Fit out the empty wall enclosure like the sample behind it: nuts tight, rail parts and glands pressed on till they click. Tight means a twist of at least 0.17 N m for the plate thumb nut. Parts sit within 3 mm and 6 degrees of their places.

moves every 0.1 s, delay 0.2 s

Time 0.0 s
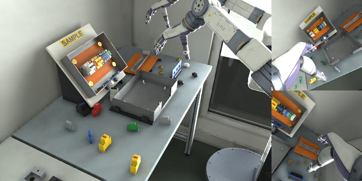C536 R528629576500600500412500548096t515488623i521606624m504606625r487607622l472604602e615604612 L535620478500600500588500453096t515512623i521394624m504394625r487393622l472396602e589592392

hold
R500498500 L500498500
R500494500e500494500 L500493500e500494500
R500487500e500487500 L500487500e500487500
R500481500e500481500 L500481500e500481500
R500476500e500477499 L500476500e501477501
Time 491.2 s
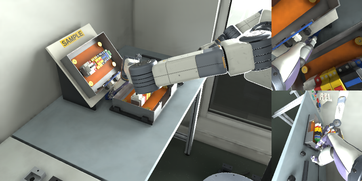C536 R582674546455585526430484431017t515524624i515569626m507543574r490541566l478539559e689607584 L491701518536593497583466456029t556396574i527356596m505347602r482355598l460379588e508617432

Ll500498497
L500501500
Lm499500501
L500501499
hold
Lm499500499
Lm499501500
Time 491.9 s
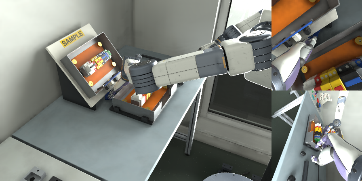C536 R582674546455585526430484431017t515524624i515569626m507543574r490541566l478539559e689607584 L491702518536593497583466456030t556396574i527356596m505346602r482355598l461380588e508617432

Lm499499499
L500500500501500498500m499501501
L499500500503500496500
L499500499503500495500
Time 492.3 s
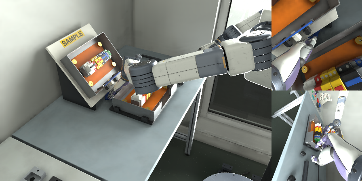C536 R582674546455585526430484431017t515524624i515569626m507543574r490541566l478539559e689607584 L491701518537593497583466456030t556396574i527356596m504345601r482355598l461380588e508617432

L499500499503500495500
L499501499503500494500
L499501499503500494500m501503503
L499502498503500494500m501503504
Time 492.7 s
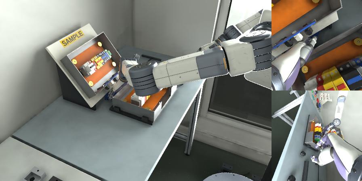C536 R582674546455585526430484431017t515524624i515569626m507543574r490541566l478539559e689607584 L491701517541591501581464454030t556396574i527356596m503345600r482355598l461380588e508617430

L499503499503500493500m501503504
L500502497501502493500m501504505
L502502496499505494500
L502502495498507494500r499501501
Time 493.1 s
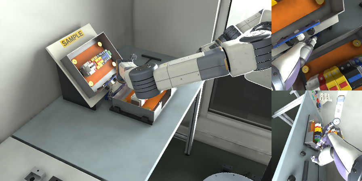C536 R582674546455585526430484431017t515524624i515569626m507543574r490541566l478539559e689607584 L491700517546588506579462453031t556396574i527356596m504345600r483354597l461380588e508618427

L502501494498507494500m500505506
L502501494497506494500r500502502
L503501495497506494500r500503503
L502501495497507494500
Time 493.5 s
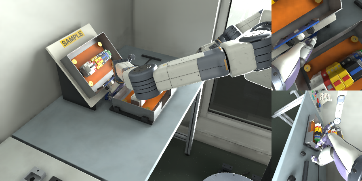C536 R582674546455585526430484431017t515524624i515569626m507543574r490541566l478539559e689608584 L491699514551586500573457446030t556396574i527356596m505346601r483353595l461380588e508618427

L502502494498507495500m499504504r499504504
L501502495498507495500r499503504
L501502494497507495500m500504504r499503504
L501502495497507495500
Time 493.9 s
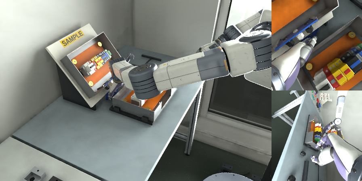C536 R582674546455585526430484431017t515524624i515569626m507543574r490541566l478539559e689607584 L491698513553584495567454441030t556396574i527356596m504347602r483353595l461380588e508618427

L501502495497507495500r499505505
L500502495497507495500r499505506
L501502495497508495500r498505506
L501502495497508495500r498505506
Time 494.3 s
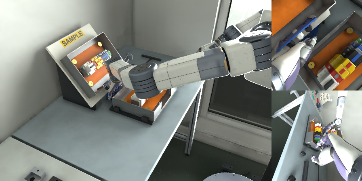C536 R582674546455585526430484431017t515524624i515569626m507543574r490541566l478539559e689607584 L490697511555583488560451436029t556396574i527356596m504347602r483354595l461379588e508618428

L501502496496507495500m500503503r498506506
L501503497
L502504498498502496500m501502503
Lm501502503
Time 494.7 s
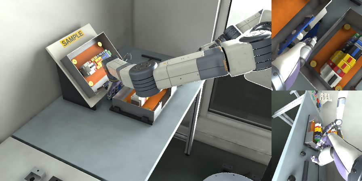C536 R582674546455585526430484431017t515524624i515569626m507543574r490541566l478539559e689607584 L489696509555581481553448432029t556396574i527356596m504348603r482355597l461379588e508618430

L503505498m501502502r499505506
R497500501 Lm501501501
R480499504501505504500 Lm502501501
R459498508503510508500
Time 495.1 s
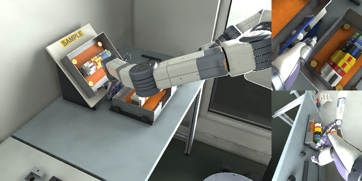C536 R582674546455585526430484431017t515524624i515569626m507543574r490541566l478539559e689607584 L489696509555581481552449432029t556396574i527356596m504348603r482355597l461379588e508618430

R447498510505513510500
R445496511505514510500
R445496511505514510500 Lr499505505
R445496511506514510500 Lm502501501
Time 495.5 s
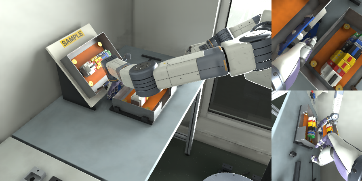C536 R565673550451579537423480440017t515524624i515569626m507543574r490541566l478539559e681619582 L489696509555581481552448432029t556396574i527356596m504347603r482355597l461379588e508618430

R445497510507514510500e457538479
R444497510507515510500e454535476 Lr499506506l500501501
R444497510507514510500e453531472 Ll500498497
R445497510508514509500e452527469
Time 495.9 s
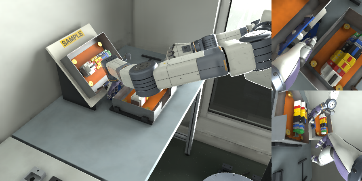C536 R542671555450568553415473454017t515524624i515569626m507543574r490541566l478539559e664635576 L489696509555581481552448432029t556396574i527356596m504347602r482355597l461379588e508618430

R444497510508514509500e450522466 Lm501500500
R444497510508514509500
R444498510509514508500 Lr499506507
R444498510509513508500 Ll499498497
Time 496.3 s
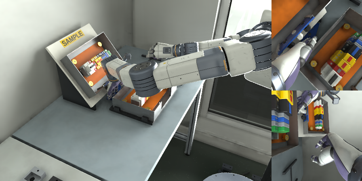C536 R519669560454556569411466469017t515524624i515569626m507543574r490541566l478539559e643646564 L489696509555581481552449432029t556396574i527356596m505347602r482355597l461379588e508618430

R447497509509512507500e445493461
R451498508508512506500e443480466
R463498506506509505500e454476475 Lr499506506
R482498503504504503500
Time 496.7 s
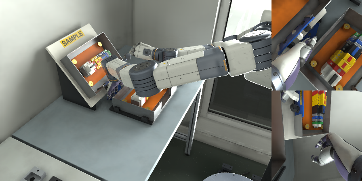C536 R494667566465541584410459483017t515524624i515569626m507543574r490541566l478539559e614645544 L489696509555581481552449432029t556396574i527356596m505347602r482355597l461380589e508618430

R495499502
Lm500500501r498506506
Lr498507507
R505500508e505498511 L503504500496500498500m500500499r499507507
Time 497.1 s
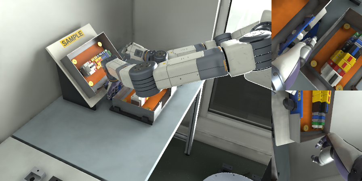C536 R490666567467537587411457485017t515524624i515569626m507543574r490541566l478539559e608642540 L489696509555581481552449432030t556396574i527356596m505347602r483355597l461380589e508618430

R515498522e516497527 L504503502495498500500
R524497534e525498534 L506502504494496501500m500499499e499494509
R528497538e528500531 L506501506493495502500m499500500
R526497536e528500527 L506499507494495503500m499501501r499505505
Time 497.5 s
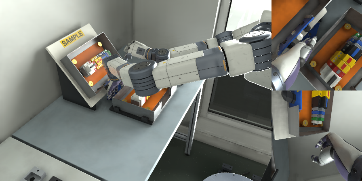C536 R494666573467537587411457485017t515524624i515569626m507543574r490541566l478539559e611641546 L490696509554582480555448434030t556396574i527356596m505347601r483356599l461380589e508618431

R524497532e526499524 L507497507496494504500
R520497526 L506496505498495503500r500498498
R517498522 L503497502499497501500r501495495
R511499515 L505499506499497500500r501494494
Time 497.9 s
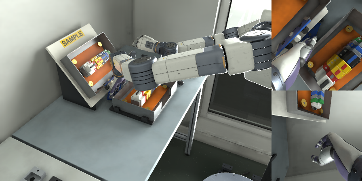C536 R505664587467537587411457485017t515524624i515569626m507543574r490541566l478539559e623641558 L492695512550584479563448443029t556396574i527356596m504347602r481362604l461380589e507615433

R505500507 L511499515498493500500
L516499522497491501500
L518499524496490502500
L516499522496491501500
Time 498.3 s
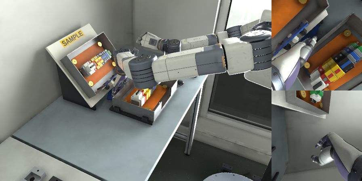C536 R509664592467537587411457485017t515524624i515569626m507543574r490541566l478539559e628640562 L496694516552584481568447449029t556396574i527356596m504347602r482355598l461380588e507614435

L511499517498495499500
L507500514499498498500
L506500513499499498500
R499500500 L506500511498499498500
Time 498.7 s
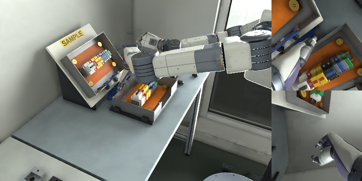C536 R509664592467537587411457485017t515524624i515569626m507543574r490541566l478539559e628640562 L502694525553583483572445459029t556396574i527356596m504347602r482355597l461380588e510615445

L503500507
L500501503499500498500
L499502501499500498500
L499502500499500498500
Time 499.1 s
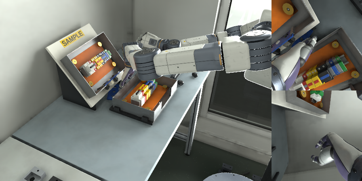C536 R509664592467537587411457485017t515524624i515569626m507543574r490541566l478539559e628640562 L503694529555581482572442461029t556396574i527356596m504347602r482355597l461380588e511615449

R500500500
L499504500500500501500
L497506501502499504500
L496508502504498505500m501499499
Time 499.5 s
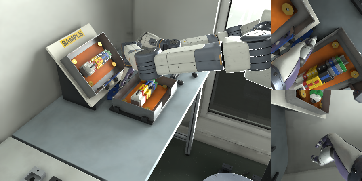C536 R509664592467537587411457485017t515524624i515569626m507543574r490541566l478539559e628640562 L503694529556581481571441461029t556396574i527356596m504347602r482355597l461380588e512616451

L496508502505498505500e497499495
L496508502504498505500e498499496
L496506502503499505500
L497506501503500504500
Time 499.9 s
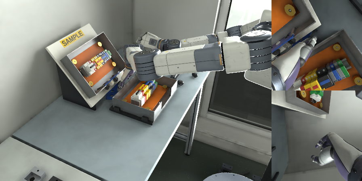C536 R509664592467537587411457485017t515524624i515569626m507543574r490541566l478539559e628640562 L502697530549586487577450459030t556396574i527356596m505346601r482355597l461380588e511616449

L496505501503500504500
L496505501503499504500m499500501
L497505502503499504500
L497504502502500503500
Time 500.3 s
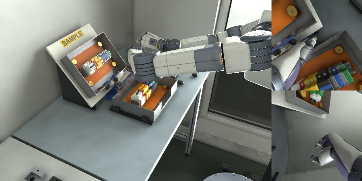C536 R509664592467537587411457485017t515524624i515569626m507543574r490541566l478539559e628641562 L499699531543590492581458458030t556396574i527356596m505346602r482355597l461380588e510616447

Lm499500500
L501500499501500501500m499500499
L504497497
L502496492m500501500
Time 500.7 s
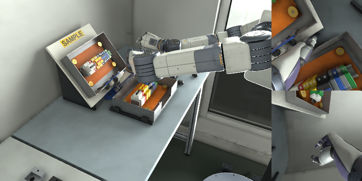C536 R509664592467537587411457485017t515524624i515569626m507543574r490541566l478539559e628641562 L499700532540592494582462457030t556396574i527356596m504346602r482355597l461380588e510616446

L497496485500501500500m501500500
R497501496 L494497480499502499500
R492501489 L493497479498502498500
R487502482 L492499479499502498500
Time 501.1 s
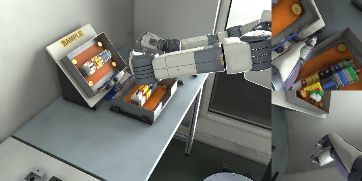C536 R509664592467537587411457485017t515524624i515569626m507543574r490541566l478539559e628641561 L498698526539592494581462456030t556396574i527356596m505347602r482355597l461379588e508615440

R484503479 L491500480500503499500
R484503479 L490501480
R485502481e483498487 L490501481500502500500e497495486
R489502486e488497491 L492501485500502500500
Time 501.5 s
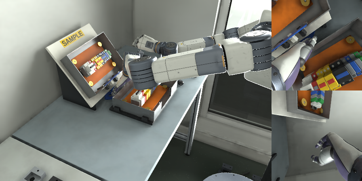C536 R503665585467537587411457485017t515524624i515569626m507543574r490541566l478539559e623641557 L495698518541591492579460454030t556396574i527356596m505347602r482355597l461379588e507615434

L496500493
hold
hold
hold
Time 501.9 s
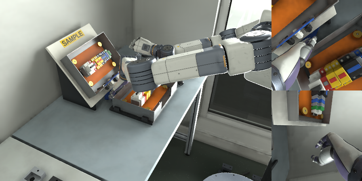C536 R500665580467537587411457485017t515524624i515569626m507543574r490541566l478539559e618641553 L492699513540591491578460452030t556396574i527356596m505347602r482355597l461379588e506613430

hold
L499502502500500501500
L498504505501499503500
R500500500 L498505507502499505500
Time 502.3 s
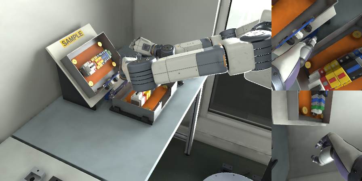C536 R500665580467537587411457485017t515524624i515569626m507543574r490541566l478539559e618641553 L492699514540591491579461452030t556396574i527356596m505347602r482355597l461379588e506613430

L498505506502499505500
L498504504
L499503501500500500500
L500502500499500499500
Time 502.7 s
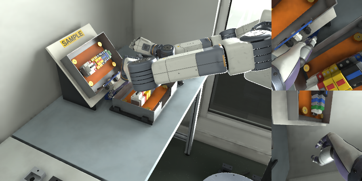C536 R500665580467537587411457485017t515524624i515569626m507543574r490541566l478539559e618641553 L491700516535593494581466453030t556396574i527356596m505347602r482355597l461379588e507614431

L500502500
hold
hold
L499500498499500499500
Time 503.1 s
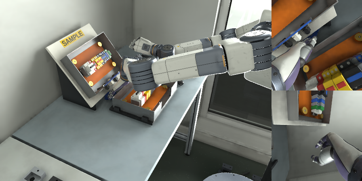C536 R500665580467537587411457485017t515524624i515569626m507543574r490541566l478539559e618641553 L491701516536593493581465453030t556396574i527356596m505347602r482355597l461379588e507615432

L498499496
L497499494499500499500
L497499493499500498500m499500500
L497499494
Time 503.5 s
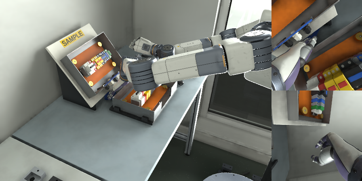C536 R500665580467537587411457485017t515524624i515569626m507543574r490541566l478539559e618641553 L491701515537593492581464453030t556396574i527356596m505346602r482355597l461379588e507615432

L497499494499499499500
L500498496498499497500
L502497499496499496500m498501501
L503496501495500496500
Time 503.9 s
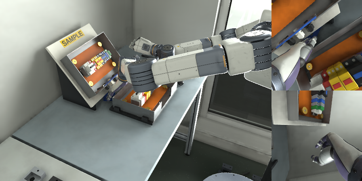C536 R500665580467537587411457485017t515524624i515569626m507543574r490541566l478539559e618641553 L490701513539592491580462454030t556396574i527356596m505346601r482355597l461379588e507614430

L503496501495500496500
L504497500496500496500
L504497500497501496500m500502502
L503497500497501495500m500502503
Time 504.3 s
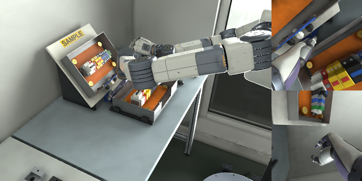C536 R500665580467537587411457485017t515524624i515569626m507543574r490541566l478539559e618641553 L491699513544589485578454457030t556396574i527356596m504346601r482355597l461379588e507614433

L503497500497501496500
hold
hold
L502500503500500499500m501502502
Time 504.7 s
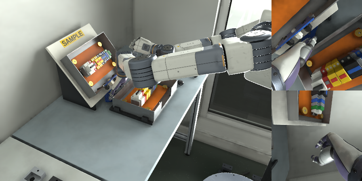C536 R500665580467537587411457485017t515524624i515569626m507543574r490541566l478539559e618641553 L492697512548586481575449458030t556396574i527356596m503345601r482355597l461379588e507613435

L503500507
L504501510m502503503
L504501511m503503504
L504500511
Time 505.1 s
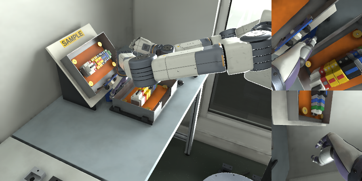C536 R500665580467537587411457485017t515524624i515569626m507543574r490541566l478539559e618641553 L493697515548586482575449458030t556396574i527356596m502346601r482355597l461379588e507614437

L504500509
L502501506m504501502
hold
Lm504502502
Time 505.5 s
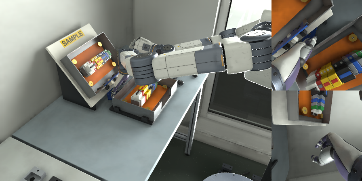C536 R500665580467537587411457485017t515524624i515569626m507543574r490541566l478539559e618641553 L494697518548586482575449458029t556396574i527356596m503347603r482355597l461379588e508614440

L501501500
R501500502 Lm504501500
R505499507 L501500499
R511499514 L501498498501500499500m503500499
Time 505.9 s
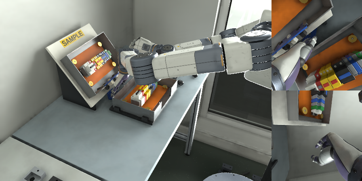C536 R500665580467537587411457485017t515524624i515569626m507543574r490541566l478539559e618641553 L494697518548586482575449458029t556396574i527356596m504348604r482355597l461379588e508614441

R515498520 L501496498
R517497522 L500496498501501499500m501499498
R516497520 L500497498501501499500m500499497e498495497
R513498517 L500499499m500498495l500501501
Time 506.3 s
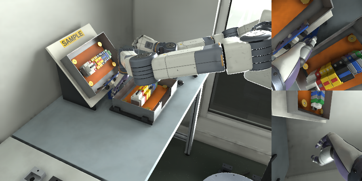C536 R505664587467537587411457485017t515524624i515569626m507543574r490541566l478539559e624641559 L495696518548586483575449457028t556396574i527356596m507350606r482355597l461379588e508614439

R507499510 L502499505501499500500m498496495l500498497
L505500511m498497496
L508500513501499499500
L508499513m499500500
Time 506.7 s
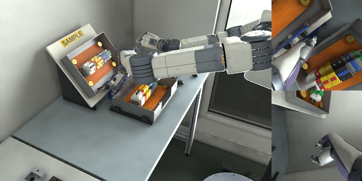C536 R509664592467537587411457485017t515524624i515569626m507543574r490541566l478539559e628641562 L496695520549586484575450457030t556396574i527356596m505346602r482355597l461380589e508613440

L508499513500499499500
L507500514500498500500
L507501514
L507501513
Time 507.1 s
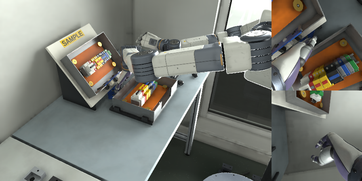C536 R509664592467537587411457485017t515524624i515569626m507543574r490541566l478539559e628641561 L499695525550585485575449458030t556396574i527356596m504347602r482355597l461379588e509614443

L505502508
L502504503501499501500
L501504500
L501504499501500501500
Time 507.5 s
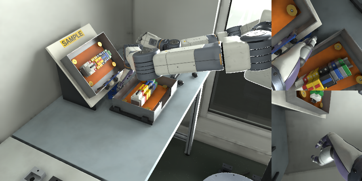C536 R509664592467537587411457485017t515524624i515569626m507543574r490541566l478539559e628641561 L501696529550586486576449459030t556396574i527356596m504347602r482355597l461379588e510615448

hold
L500502500
L499503501501500501500m500501501
L498504502502500502500
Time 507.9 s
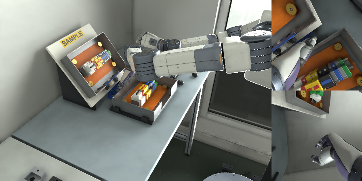C536 R509664592467537587411457485017t515524624i515569626m507543574r490541566l478539559e628641561 L501697529548587487577451458030t556396574i527356596m504346601r482355597l461379588e510615447

L497505502502499503500l499498497
L497505502502499503500
L497505502502499503500
L496505502501499502500
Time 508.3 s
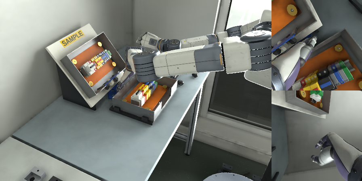C536 R509664592467537587411457485017t515524624i515569626m507543574r490541566l478539559e628641561 L500698530545589490579456458029t556396574i527356596m504347602r482355597l461379588e510615446

L496505502501499502500
L497504502502499502500
L498503501
L499502500500500500500
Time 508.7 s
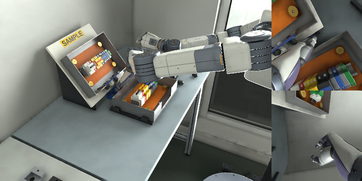C536 R509664592467537587411457485017t515524624i515569626m507543574r490541566l478539559e628641561 L499700531541591494582461458029t556396574i527356596m505347602r482355597l461380588e510616446

L502499498500500501500
L503497496501500501500m499500500e496494494
L499497491501501500500
R499500499 L495498486500502500500
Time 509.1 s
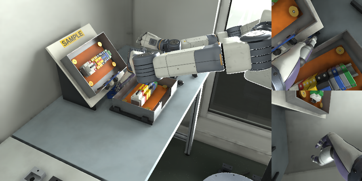C536 R509664592467537587411457485017t515524624i515569626m507543574r490541566l478539559e628641561 L499700530538592495583463457029t556396574i527356596m504347602r482355597l461380588e510615445

R495501493 L493499483499502500500
R489502486 L492500484500502500500
R485502480e484499489 L492501485500502500500
R484503478 L492502485499502500500
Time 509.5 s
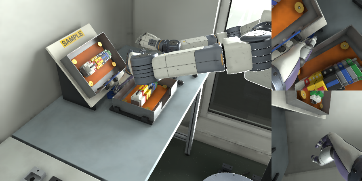C536 R508664590467537587411457485017t515524624i515569626m507543574r490541566l478539559e627641561 L497699525538592494582464455029t556396574i527356596m504347602r482355597l461380588e508614440

R484502479 L492501485
R487503483 L493501486499501500500
R493501490 L496500491
hold
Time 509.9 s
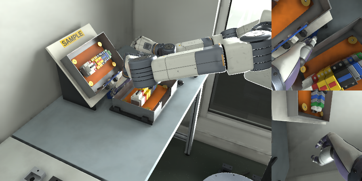C536 R501665582467537587411457485017t515524624i515569626m507543574r490541566l478539559e620641555 L494699519538592492581463454029t556396574i527356596m504347602r482355597l461380588e507614435

hold
L500500501
hold
hold
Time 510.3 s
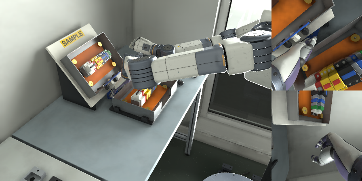C536 R500665580467537587411457485017t515524624i515569626m507543574r490541566l478539559e618641553 L493699517538592492580463453029t556396574i527356596m504347602r482355597l461380588e507614433

L499500499500502500500
L499500499499505500500
L499500499499506499500
L500500500499506498500
